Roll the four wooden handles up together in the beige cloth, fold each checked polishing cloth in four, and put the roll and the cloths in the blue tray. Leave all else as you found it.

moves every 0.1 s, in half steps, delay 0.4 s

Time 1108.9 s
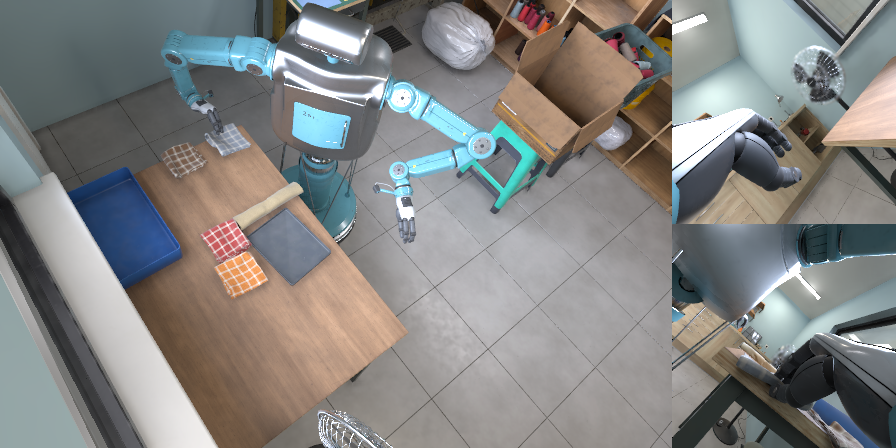C560 R434872554549560437537420453002t515535625i521552626m504552626e402796577 L604847437512577437486564575028t515475625i521432625m504432625e658793501

Rt502525490i498483493m501490495
R500500500
hold
R502498499
hold
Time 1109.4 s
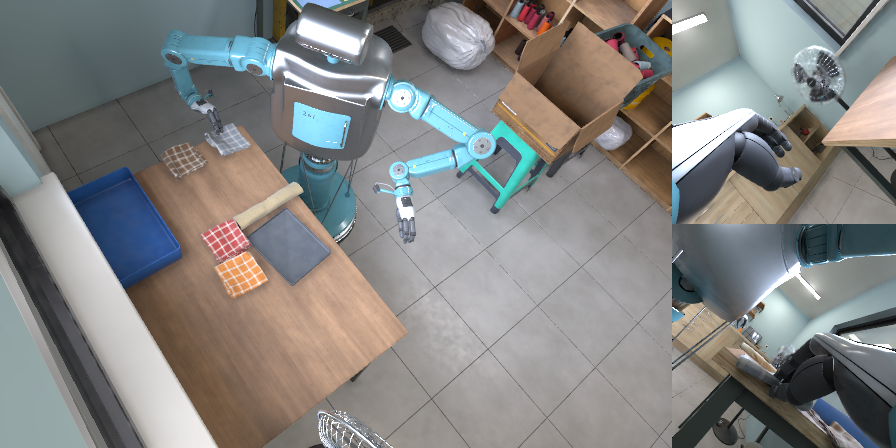C560 R434872554549560437537420453000t515535625i520551626m504551626e402796577 L604847437512577437486564575028t515475625i521432625m504432625e658793501

R501498497
R501498497
R501498497
R501498497
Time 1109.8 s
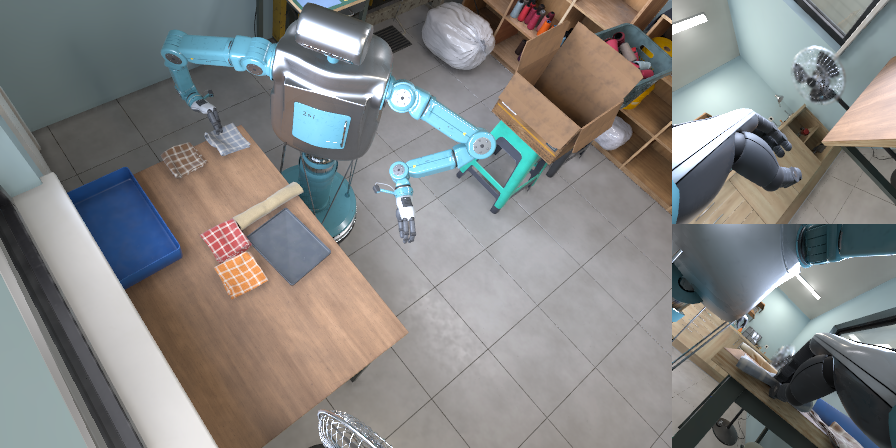C560 R434871554549560437537420453000t515535625i520550625m505550626e402796577 L604847437512577437486564575028t515475625i521432625m504432625e658793501

R501498497
hold
hold
hold
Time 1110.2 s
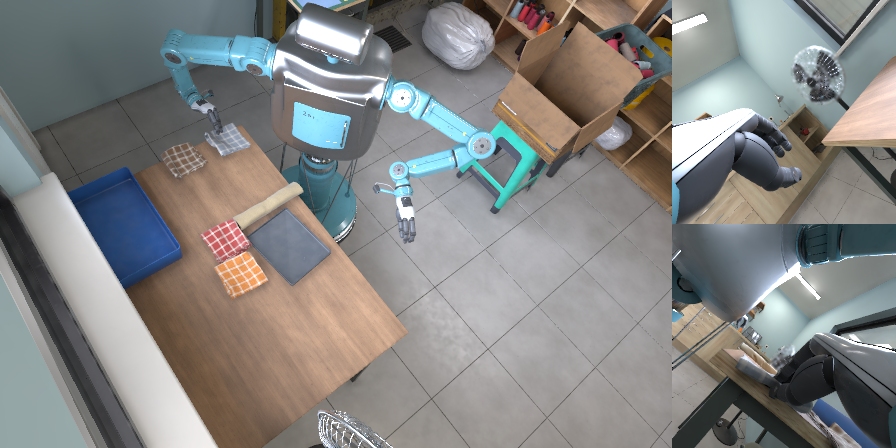C560 R434871554549560437537420453000t515535625i520550625m505550626e402795576 L604847437512577437486564575028t515475625i521432625m504432625e658793501

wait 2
R502480499503502501500
R503460497505502502500
R504452494505504502500
R503454490505504502500
R502454489503508501500
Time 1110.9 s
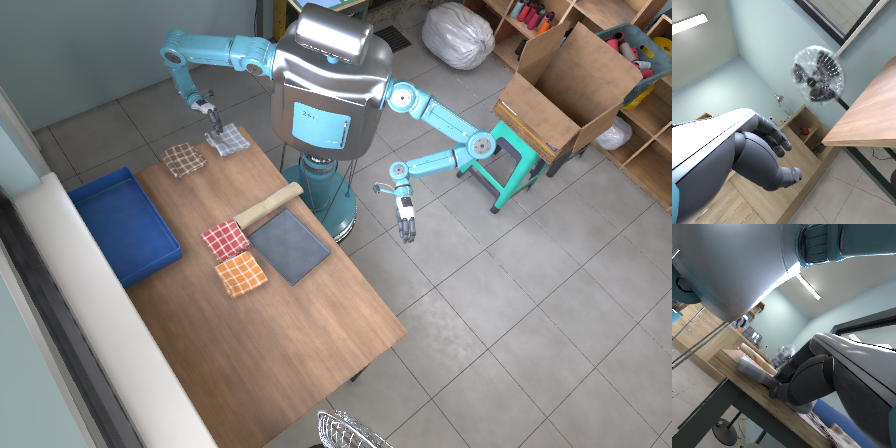C560 R434870553549560437537420452000t515535625i520550625m505549626e401793576 L604847437512577437486564575028t515475625i521432625m504432625e658793501

R501454485500514500500
R501452478500518500500
R499452473500518500500
R495452468500520500500t503526490
